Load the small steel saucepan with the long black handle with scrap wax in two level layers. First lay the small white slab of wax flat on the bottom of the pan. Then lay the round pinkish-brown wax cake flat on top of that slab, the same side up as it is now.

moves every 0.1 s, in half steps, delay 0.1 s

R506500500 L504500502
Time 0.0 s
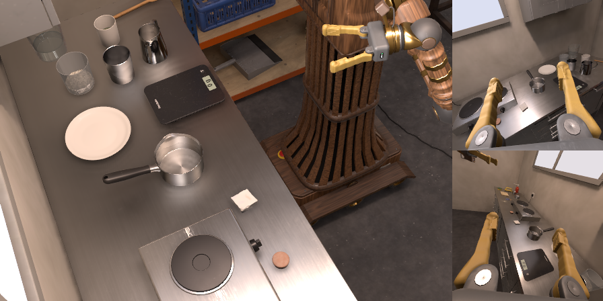C555 R484768592500507400400493500100e497735719 L538753492400508494494500600100e628817499

L500504498
L492516492
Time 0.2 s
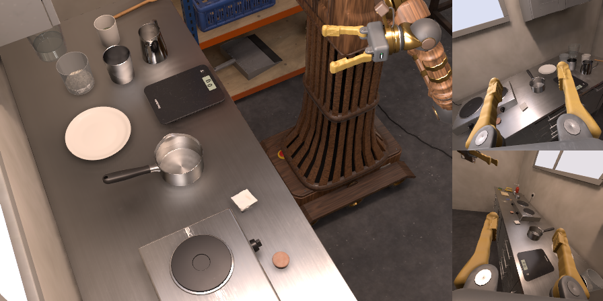C555 R484768592500507400400493500100e497735719 L537753492400508494494500600100e628817499

L476542482
L458568470500500500495
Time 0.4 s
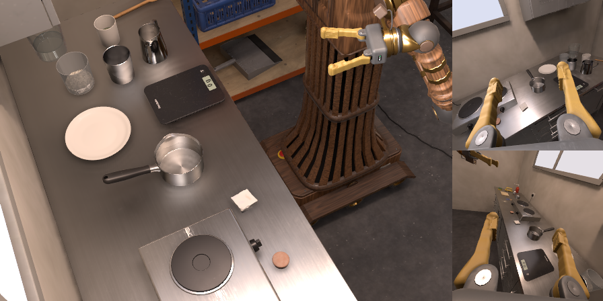C555 R484768592500507400400493500100e497735719 L535756491400507494494500600100e628818500

L446590462
L438600457500500500497
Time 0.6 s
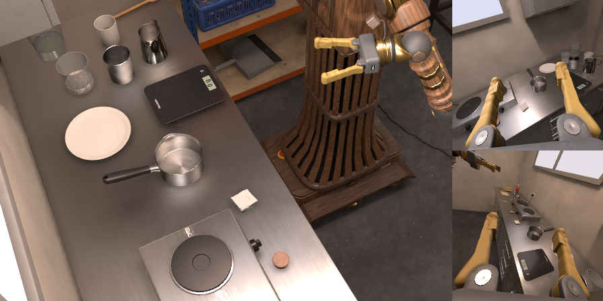C555 R484768592500507400400493500100e497735719 L530763488400508494494499600095e627822503

L436604455e490524514
L434608455500500500497e484518508
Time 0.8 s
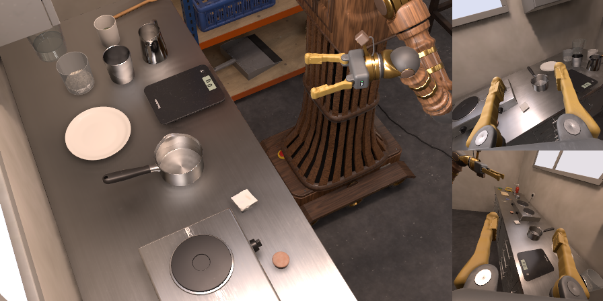C555 R484768592500507400400493500100e497735719 L524772484400507495495500600092e627826505

L442596460e480514502
L454578468e476508494
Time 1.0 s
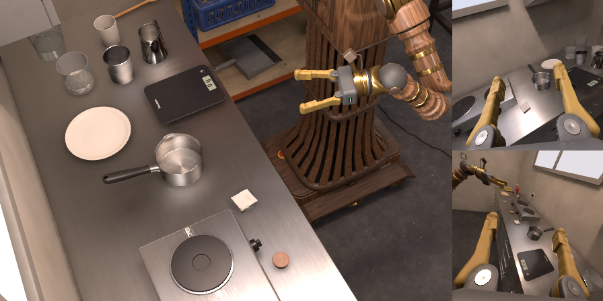C555 R484768592500507400400493500100e497735719 L519781480400507495495499600089e627828507

L466562476
R508498502 L474552474500498500500e440532504
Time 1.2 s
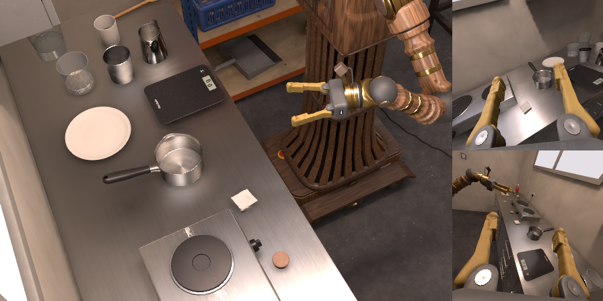C555 R484768592500507400400493500100e497735719 L515787477400507495495500600089e626829508

L472554476502496494500e376570527
L462564474506492484500e324584541
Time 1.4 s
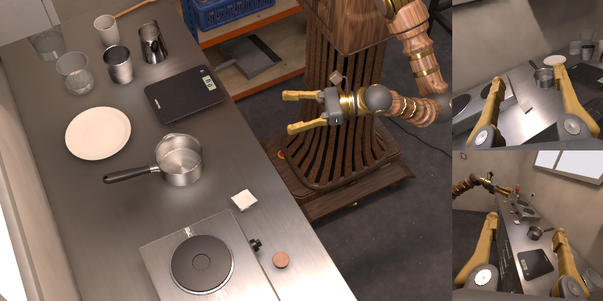C555 R485767593500507400400492500100e497735719 L512793474401509493493499600089e620835511

L454572474510486472497e302568546
L454574474512482464500e308538542
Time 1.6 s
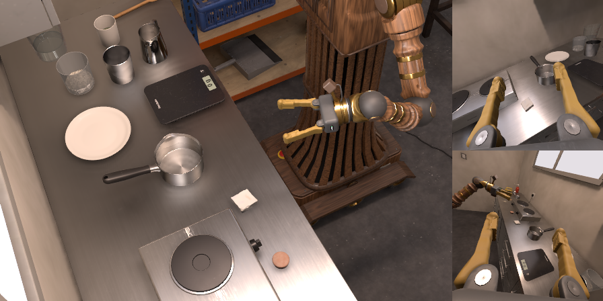C555 R484768593500507400400493500100e497735719 L509798472402515490490498599088e604842516

L462568474514480460496e322514537
L468566476514480460500e338496533
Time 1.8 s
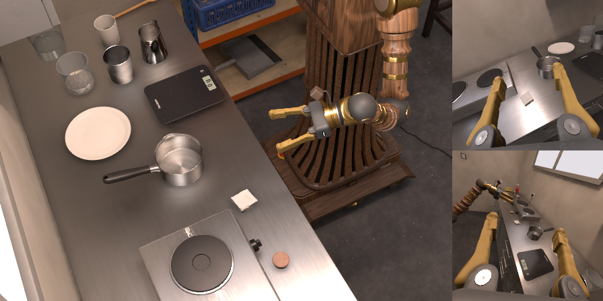C555 R484767593500507400400493500100e497735719 L505804470405526485484496599084e590845520

L470566476514480458500e350484533
L470568476514480458500e364476533
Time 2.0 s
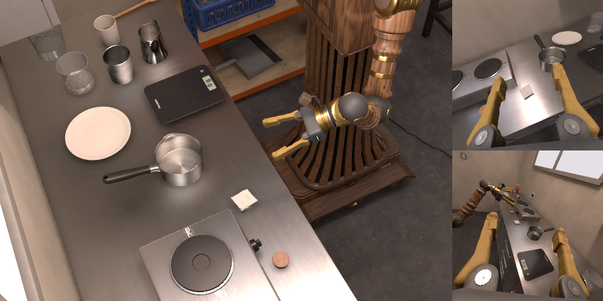C555 R484767593500507400400493500100e497735719 L502810467409538481477494597084e578845523

L472568478514478458497e376468533
L472568478514478458500e388464531
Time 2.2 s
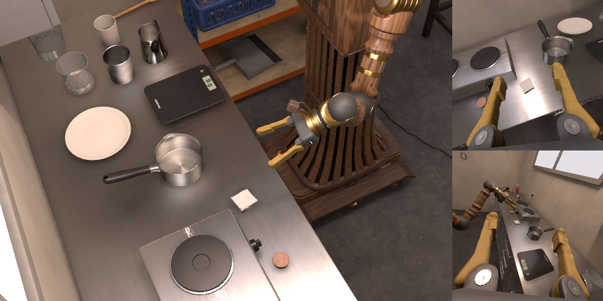C555 R484767593500507400400493500100e497735719 L499816465416550478471493595081e568843526

L474568478512478458500e400460529
L476568478512478460500e412458523
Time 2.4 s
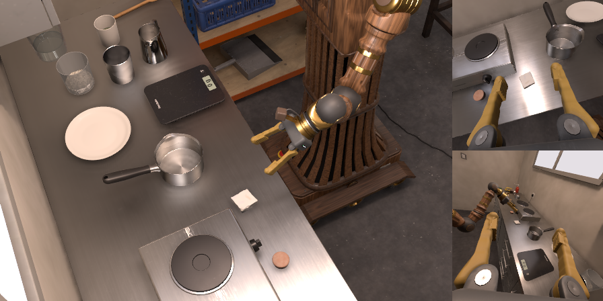C555 R484767593500507400400493500100e497735719 L495823463427563475463494593081e560840529

L478570480512478460497e422456519
L480570482512480458500e430454513
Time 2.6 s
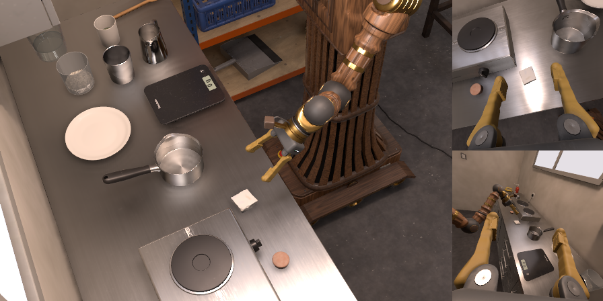C555 R484768593500507400400493500100e497735719 L494828461433570473458495591078e553837531

L480570482512480460500e438454511
L482570484510482464500e442454510
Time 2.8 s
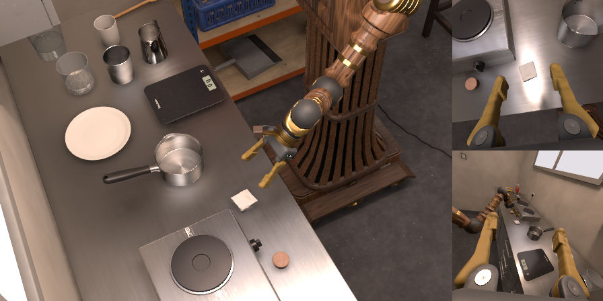C555 R484767593500507400400493500100e497735719 L492834460444578473452497588078e548834533

L486566486508484472500e450458510
L490554490504490482500e462468508
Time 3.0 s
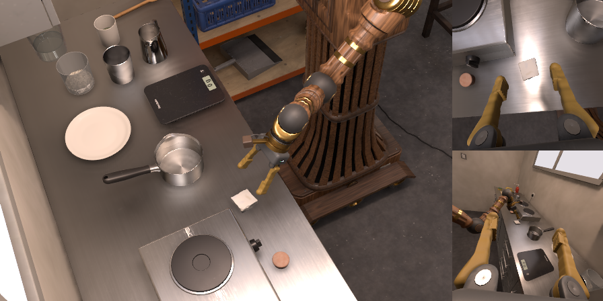C555 R484767593500507400400493500100e497735719 L490840458453584473448499585078e544831535

L496536494e476478502
L500520498
